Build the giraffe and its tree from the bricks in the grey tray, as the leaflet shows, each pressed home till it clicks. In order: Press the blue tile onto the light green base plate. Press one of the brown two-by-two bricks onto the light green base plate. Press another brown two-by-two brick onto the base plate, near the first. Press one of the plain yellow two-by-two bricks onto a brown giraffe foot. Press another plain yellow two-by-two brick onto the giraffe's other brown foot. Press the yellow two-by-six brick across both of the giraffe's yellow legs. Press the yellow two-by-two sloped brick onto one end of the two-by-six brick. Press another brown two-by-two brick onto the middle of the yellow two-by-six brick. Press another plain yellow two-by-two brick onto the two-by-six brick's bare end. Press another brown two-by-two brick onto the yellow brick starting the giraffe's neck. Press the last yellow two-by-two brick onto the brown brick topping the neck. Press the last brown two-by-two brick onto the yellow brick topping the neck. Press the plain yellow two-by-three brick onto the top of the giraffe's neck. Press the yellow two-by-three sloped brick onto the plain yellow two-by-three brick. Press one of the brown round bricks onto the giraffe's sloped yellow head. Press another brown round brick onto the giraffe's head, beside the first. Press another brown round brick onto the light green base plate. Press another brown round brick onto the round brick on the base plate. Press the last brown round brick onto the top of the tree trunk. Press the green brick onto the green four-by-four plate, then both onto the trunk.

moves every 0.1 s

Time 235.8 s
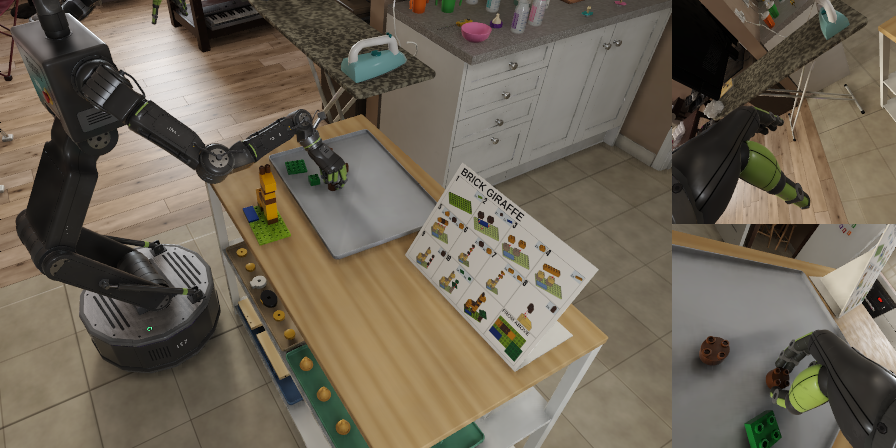C544 R500762577500600500587500450025t515527624i524567625m506568625r490540565l479539559e421715536 L358687709499600500423499436096t515512623i521394624m504394625r487393622l472396602e278678715

R499485499r500500497e504493497
R498468501t502523493i498487497m500488496r500500497l501501497e507489496
R493453506500502500500i499487497e509487500
R486445512500503500500r500500497l500500498
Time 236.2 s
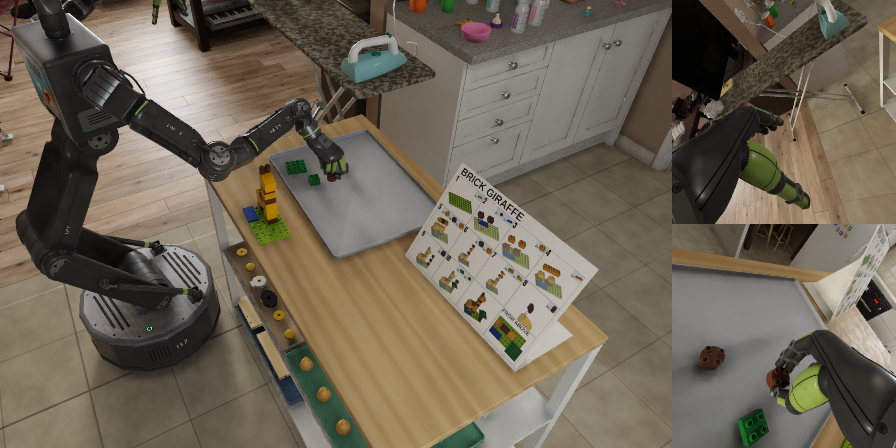C544 R499754577500600500587500450024t515528624i523567625m506567625r490540561l479539555e423711534 L358687709499600500423499436096t515512623i521394624m504394625r487393622l472396602e278678715

R478442515500504500500r500500497l500500498
R472446510500504500500
R476462482500504501500
R484478450500504501500r499501498l500501498
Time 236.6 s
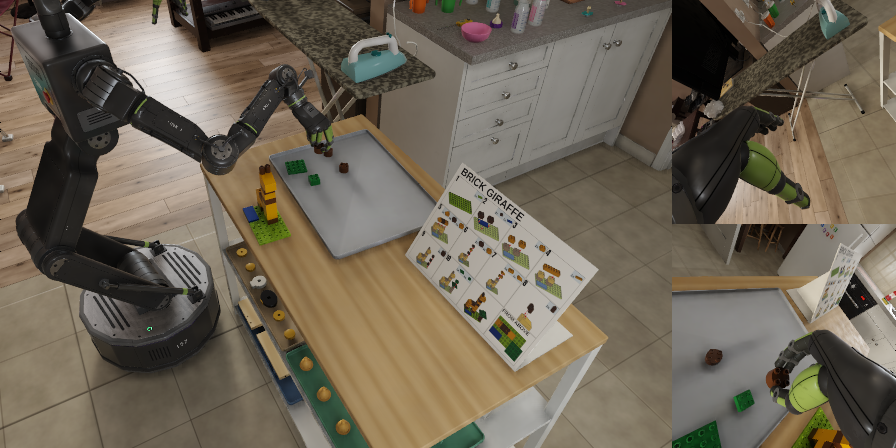C544 R489729579501600500583499445024t515527624i524566625m507567625r491540558l479540553e425707532 L358687709499600500423499436096t515512623i521394624m504394625r487393622l472396602e278678715

R491492434500503501500
R495499432e480480442
R498501444500500500500r500502499l500501499e481474449
R499500457500499500500e484470459
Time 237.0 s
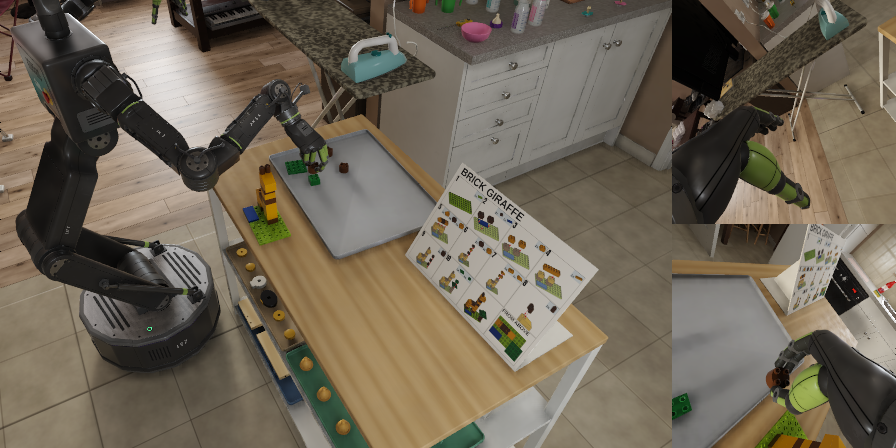C544 R486728554501600500582499442024t515527624i524566625m507567625r490541557l478541551e417698508 L358686708499600500423499436096t515512623i521394624m504394625r487393622l472396602e278678715

R499501463500498500500e484473467
R499501464500497500500e482486474
R499503464500496500500e479506482
R498504463499495500500e477520488
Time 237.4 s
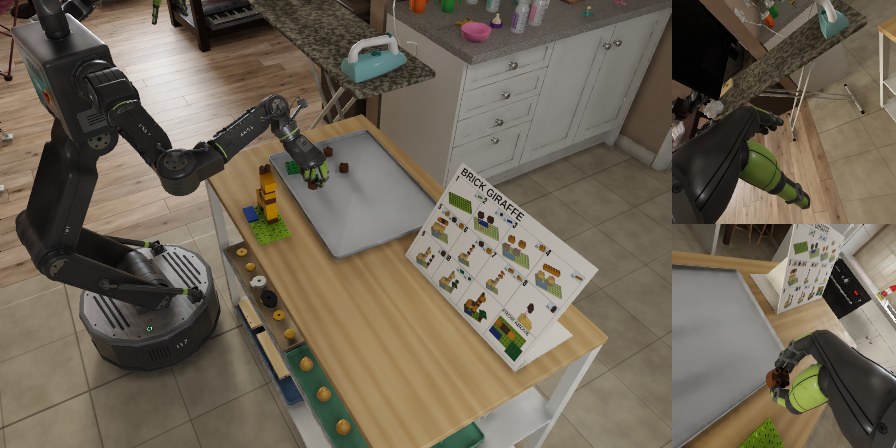C544 R486729538501600500584500446024t515527624i524566625m507567625r490543556l478541551e409693496 L358687709499600500423499436096t515512623i521394624m504394625r487393622l472396602e278678715

R498504461499495500500e476528493
R496506452500492500500e469531492
R493510441500489500500
R483515439499486500500
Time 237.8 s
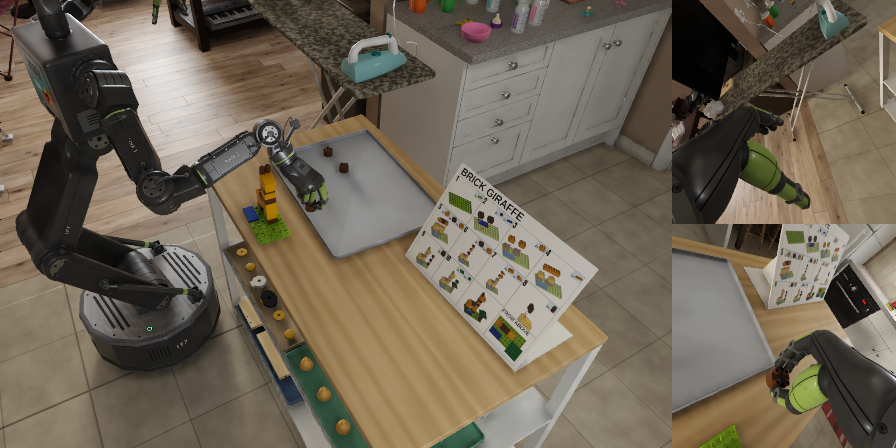C544 R485732518500600501590500456024t515528624i524566625m507567625r490543556l478541551e395705492 L358687709499600500423499436096t515512623i521394624m504394625r487393622l472396602e278678715

R473519446499484499500
R461521474499483499500
R451522508499483500500
R449522531499483500500e451516500
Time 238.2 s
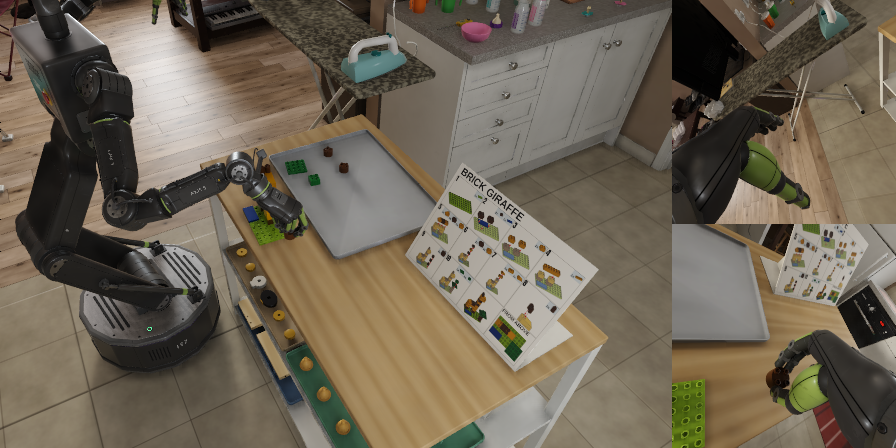C544 R469743503501600500598499482024t515528624i524566625m507567625r490543556l478541551e373716489 L358686708499600500423499436096t515512623i521394624m504394625r487393622l472396602e278678715

R452522539500485500500e456512502
R461524536500488500500
R471527528500490501500
R483524517501494501500t503524492
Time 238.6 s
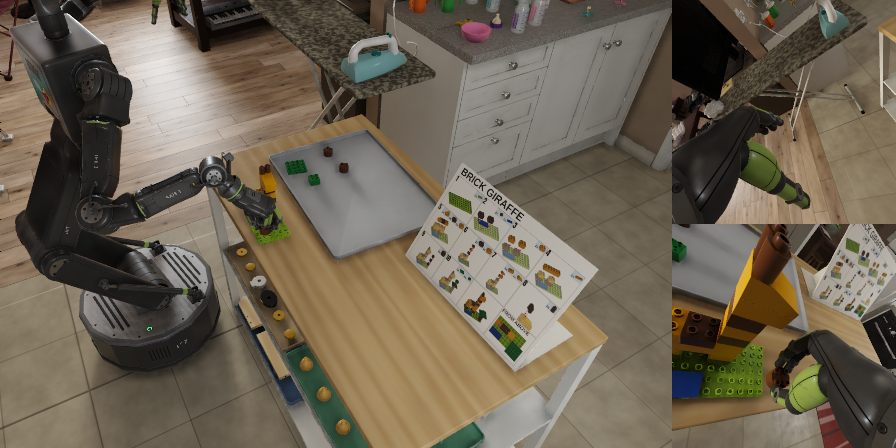C544 R452753517502600500600498501024t515528624i524566625m507567625r490543556l478541551e357720491 L358687709499600500423499436096t515512623i521394624m504394625r487393622l472396602e278678715

R493518507
R499511502
hold
hold
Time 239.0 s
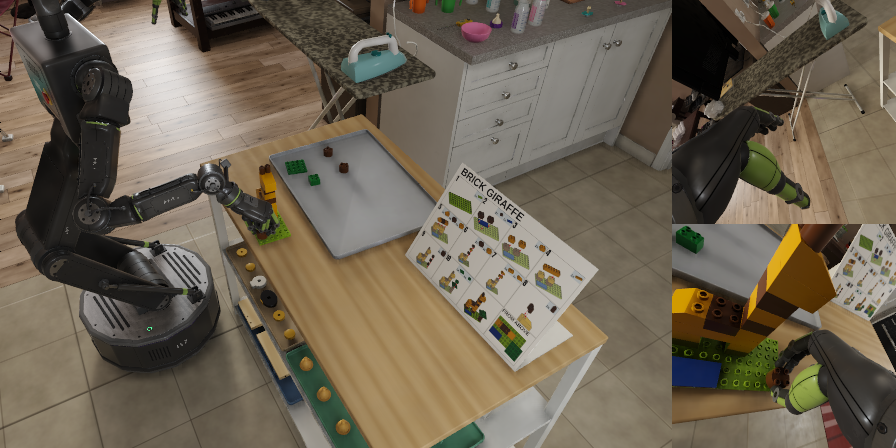C544 R450759519501600501600499502024t515528624i524566625m507567625r490543556l478541551e354722493 L358686708499600500423499436096t515512623i521394624m504394625r487393622l472396602e278678715

hold
hold
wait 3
R500504500500501500500
R500508500
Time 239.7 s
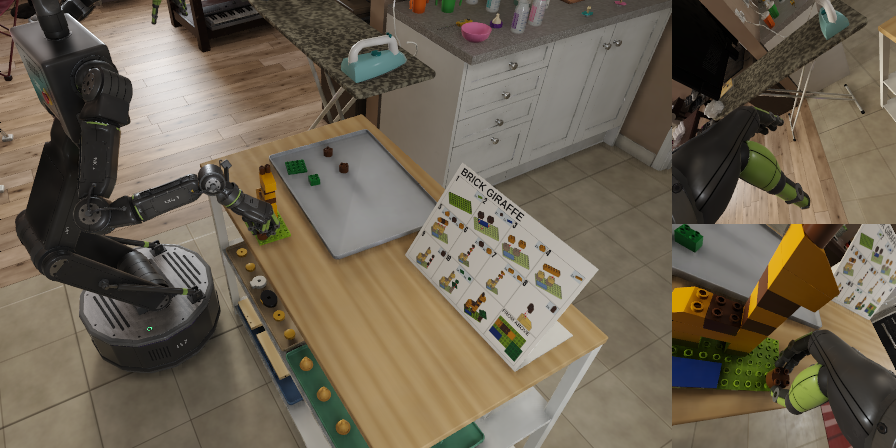C544 R450760519501600501600499502024t515528624i524566625m507567625r490543556l478541551e354722493 L358686708499600500423499436096t515512623i521394624m504394625r487393622l472396602e278678715

R498506500501502498500
R497501499501502496500
R499500498502500500500
R503500498503498504500
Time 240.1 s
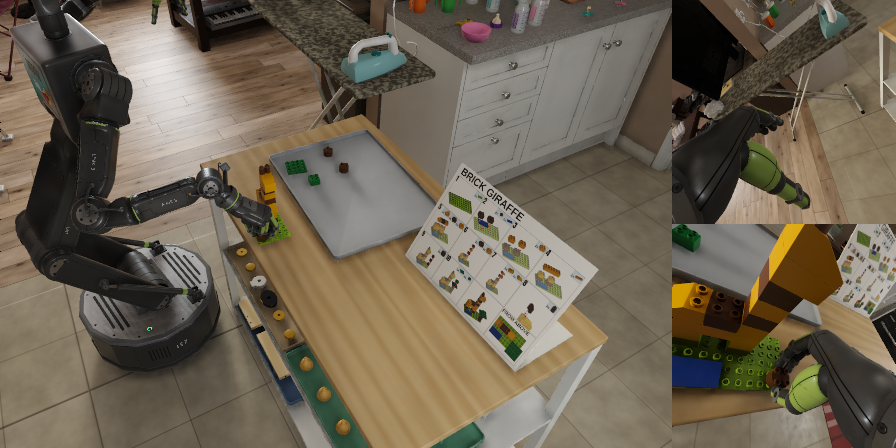C544 R450761519503600503600497500024t515528624i524566625m507567625r490543556l478541551e352724494 L358687709499600500423499436096t515512623i521394624m504394625r487393622l472396602e278678715

R504500501500500505500
R502500504495502504500
R498500504494500499500
R495500502497498494500t505524492
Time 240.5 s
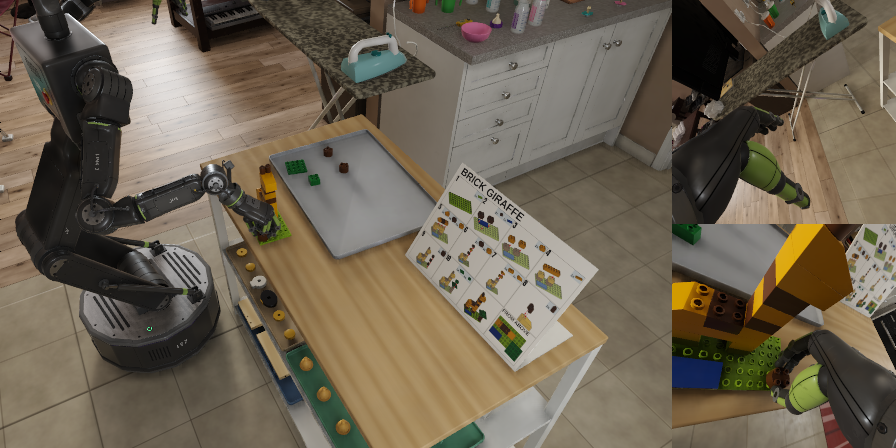C544 R450761520501600498600499501024t515528624i524566625m507567625r490543556l478541551e356723494 L358687708499600500423499436096t515512623i521394624m504394625r487393622l472396602e278678715

R496500498503499494500
R498500495507501497500
R500501497503501501500
R502501500498500504500
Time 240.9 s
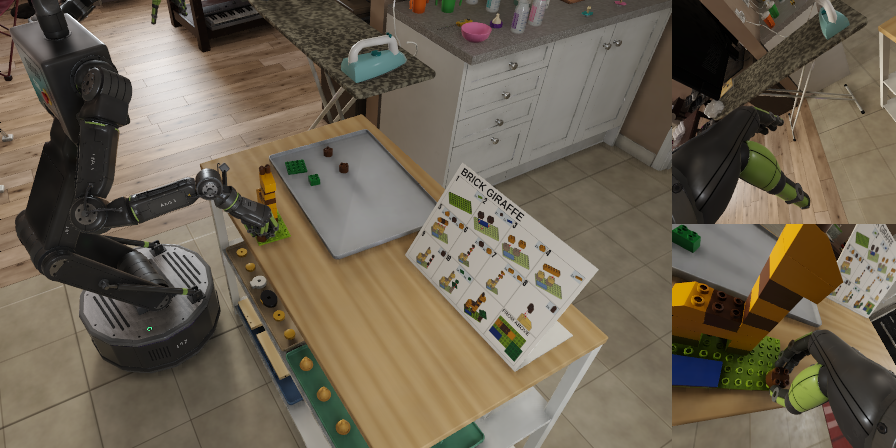C544 R450761519504600503600496500024t516527624i524566625m507567625r490543556l478541551e352723494 L358686709499600500423499436096t515512623i521394624m504394625r487393622l472396602e278678715

R502503502
R501505501
R500508501
R500510500
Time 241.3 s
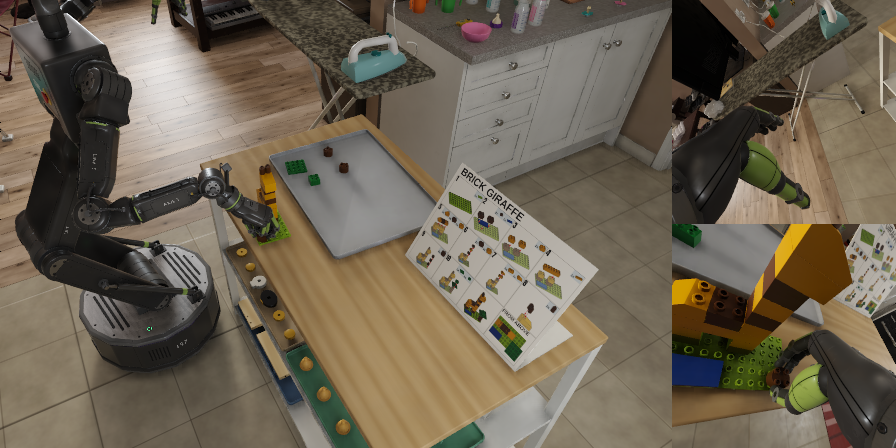C544 R450762519502600501600498501024t515527624i524566625m507566625r490543556l478541551e354723494 L358686709500600500423500436096t515512623i521394624m504394625r487393622l472396602e278678715

hold
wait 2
R500505501t501512497i499494498m500495498
R500502501t500501500i500500501m500500501
R500500501t500498500i500502500m500502500
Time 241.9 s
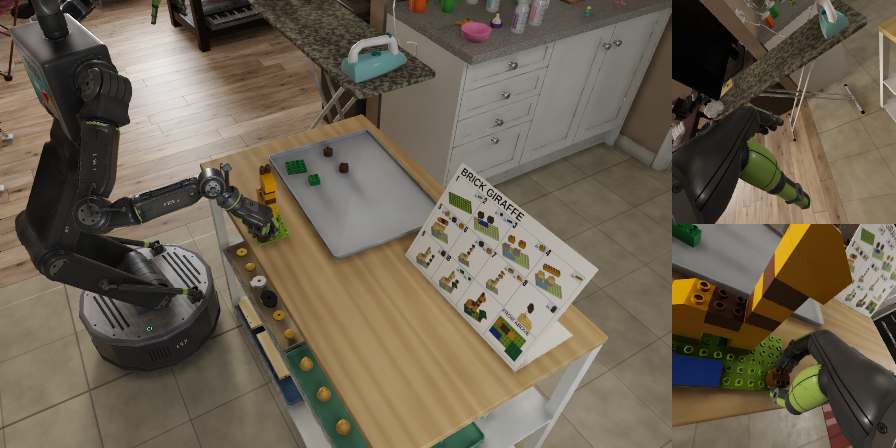C544 R450762519501600501600499501026t515526624i524567626m507568625r490543556l478541551e354723494 L358687708499600500423499436096t515512623i521394624m504394625r487393622l472396602e278678715

R500499500t500496500i500504500m500504500
R500498500t500494500i500508500m500507500r500499502l500499501
R500495500t500494500i500507500m500506500r500497503l501498505
R501482500t500496500i499504500m500503500r500498506l500499504
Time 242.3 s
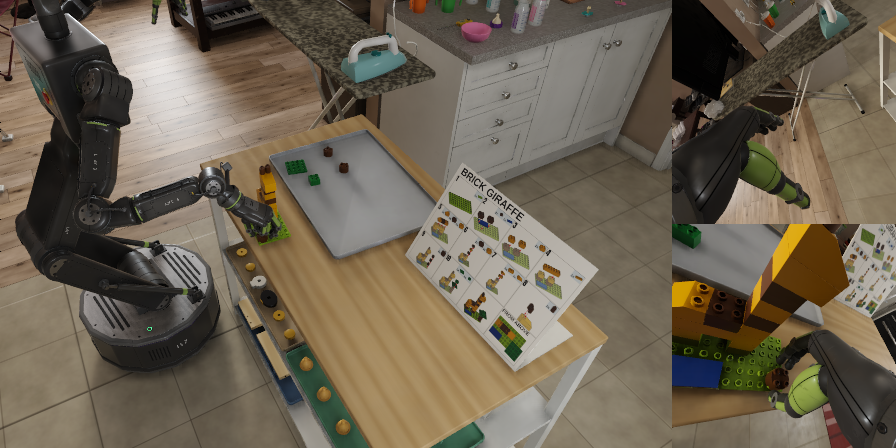C544 R450761519501600501600499501039t515520624i524574626m507574625r490540559l478540554e354723494 L358686709499600500423499436096t515512623i521394624m504394625r487393622l472396602e278678715

R505470496t500499500r500499504l500499503
R519465485l500499504
R534466474500501500500t500499500i500501500m500501500r500500502l501499504
R546471470r500500502
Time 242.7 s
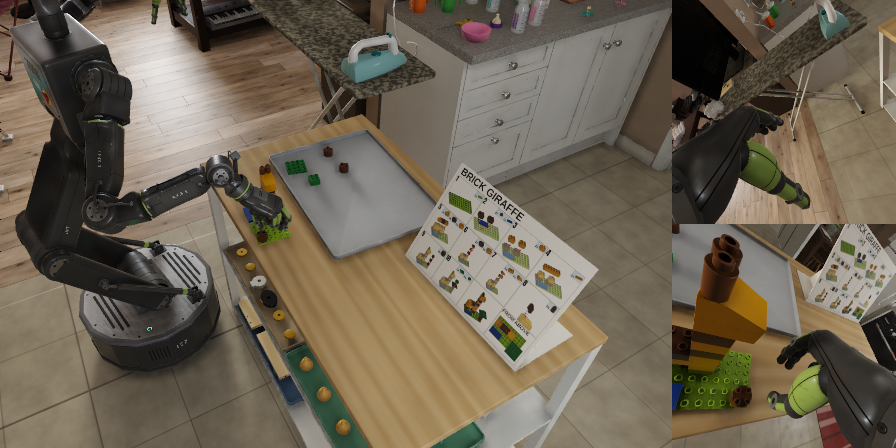C544 R461746511501600501600499500041t515519624i524575626m507575625r490540563l479539558e363718489 L358686708499600500423500436096t515512623i521394624m504394625r487393622l472396602e278678715

R553476475500501500500r500500502e549476492
R553479500r500500502l500500501
R549481527r500500502
R539484548r500500502
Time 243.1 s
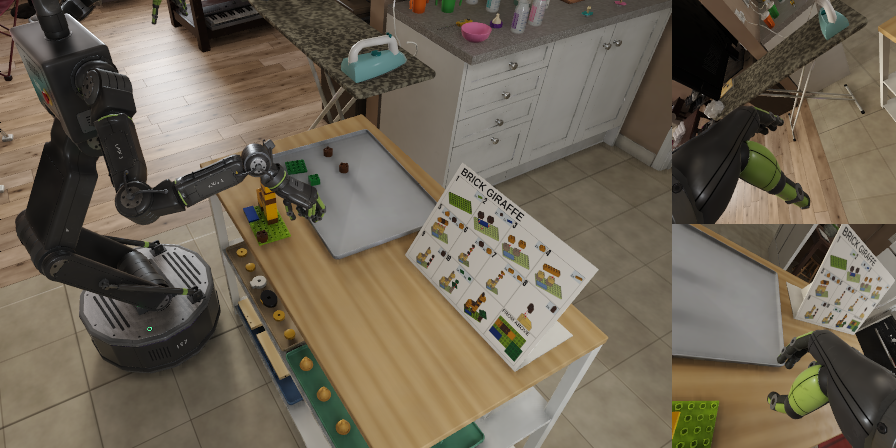C544 R483738514500600501600500499042t515518624i524576626m507575625r490540565l478539559e386708488 L358686708499600500423499436096t515512623i521394624m504394625r487393622l472396602e278678715

R529487560499500499500
R519489564499499499500e541472511
R513490564500497499500e538467511
R508492555501496499500e531471512
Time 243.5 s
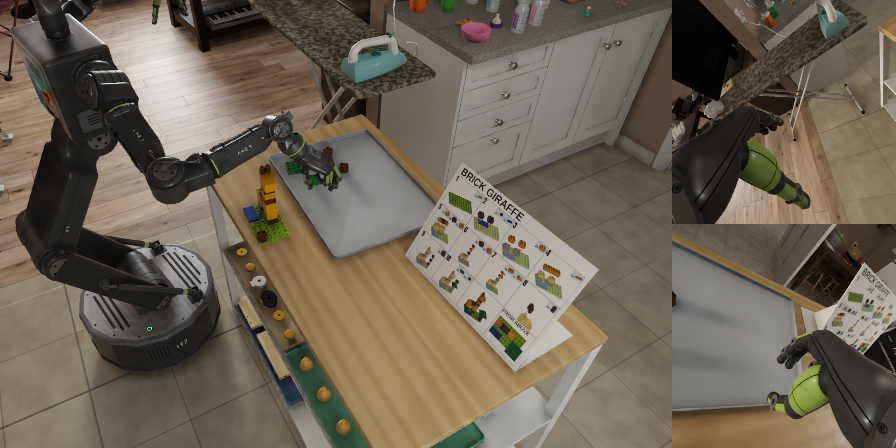C544 R492734541500600500600500502042t515518624i524576626m507575625r490540566l478539559e405695493 L358687709499600500423499436096t515512623i521394624m504394625r487393622l472396602e278678715

R504494544501497499500e524479513
R502495539501497500500e520495517
R501495543501496500500e518521527
R501494553501494500500e519535539
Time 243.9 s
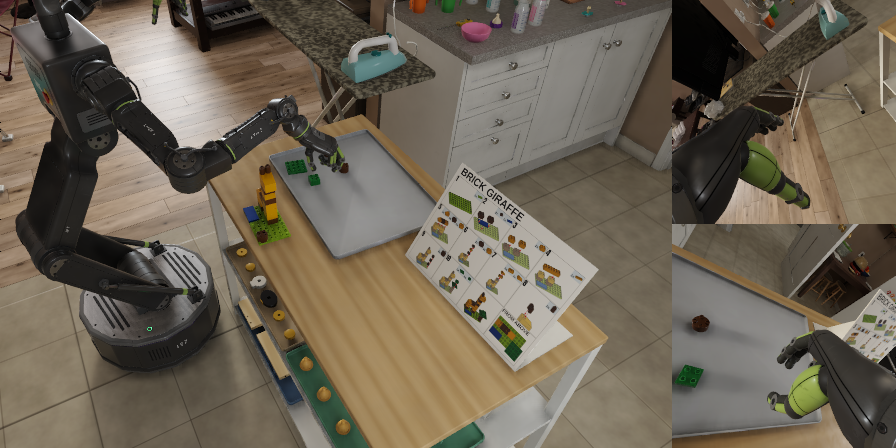C544 R493732560500600501600500507042t515518624i524576626m507575625r490540566l478539559e414694501 L358687708499600500423499436096t515512623i521394624m504394625r487393622l472396602e278678715

R501493562500492500500
R501491566500490500500
R501490568500489499500
R500490567500489499500
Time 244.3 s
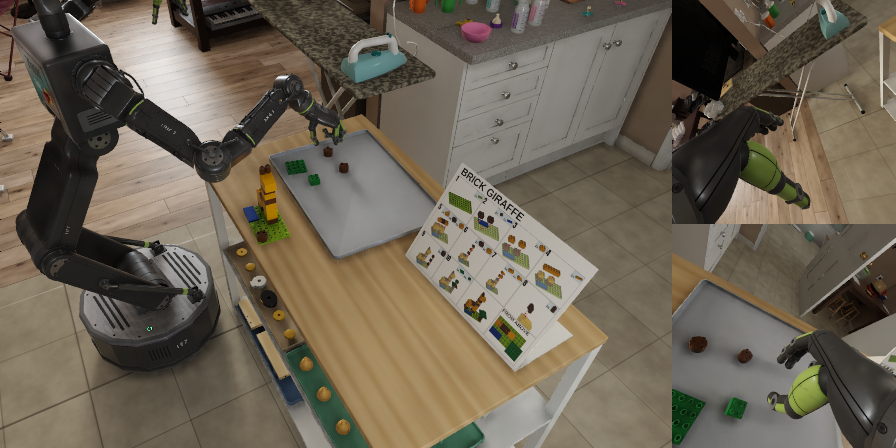C544 R495729585500600500598500520042t515518624i524576626m507575625r490540566l478539559e424704523 L358687709499600500423499436096t515512623i521394624m504394625r487393622l472396602e278678715

R499492567500489500500
R500498566500489500500
R500510560500490499500
R499532544501491499500
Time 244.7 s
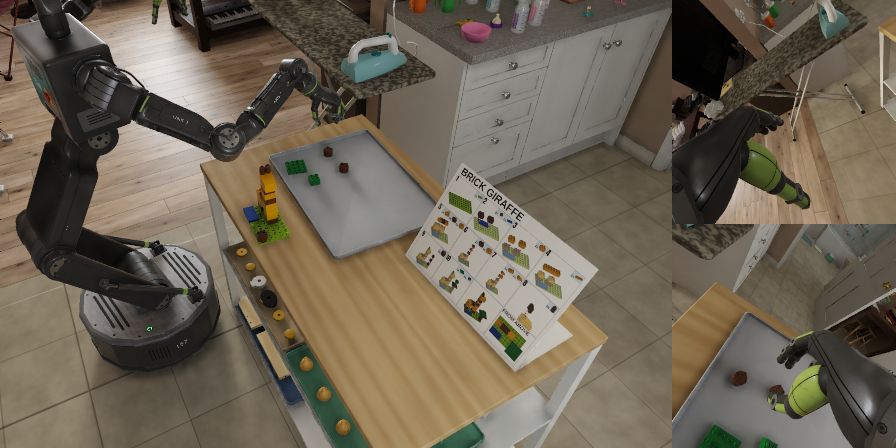C544 R495731617500600499593500538042t515518624i524576626m507575625r490540566l478539559e429705547 L358687709499600500423499436096t515512623i521394624m504394625r487393622l472396602e278678715

R499549526501492500500
R499553509500494500500
R500543500501497499500
R499530497501499499500
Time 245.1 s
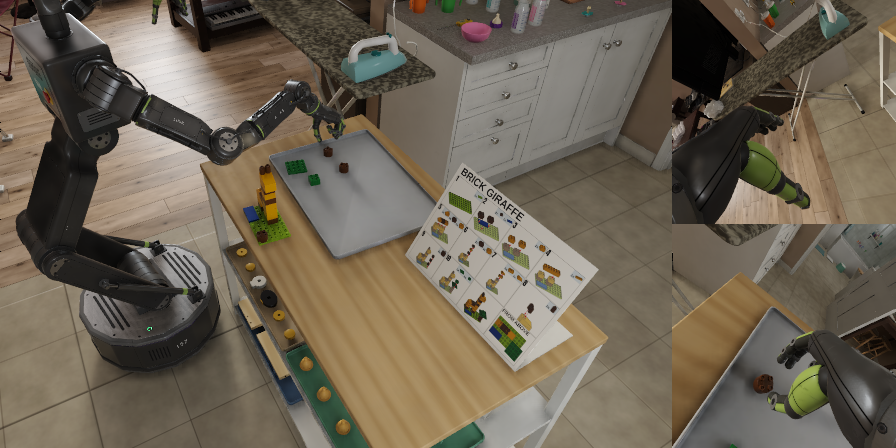C544 R495751621500600500589500545042t515518624i524576626m507575625r490540566l478539559e425712552 L358687709499600500423499436096t515512623i521394624m504394625r487393622l472396602e278678715

R499517498
R499507499
hold
hold
R500499498
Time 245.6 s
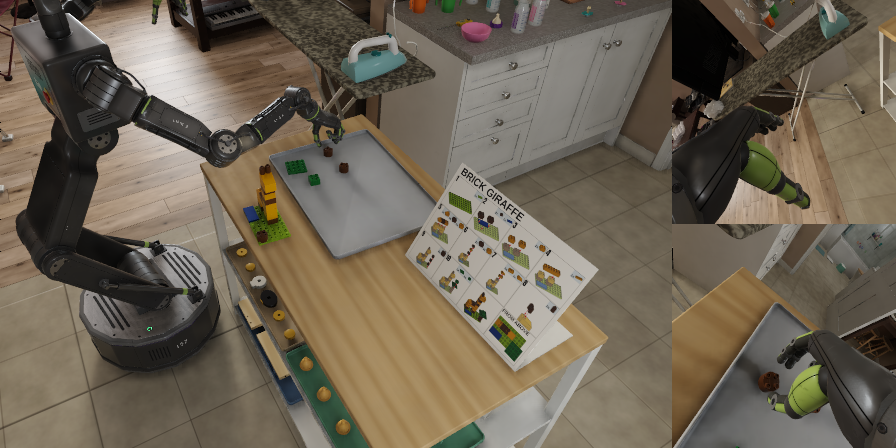C544 R495754621500600500589500545042t515518624i524576626m507575625r490540566l478539559e424714551 L358687709499600500423499436096t515512623i521394624m504394625r487393622l472396602e278678715

R500501498
R500507499500499500500
R500513500
R499516500
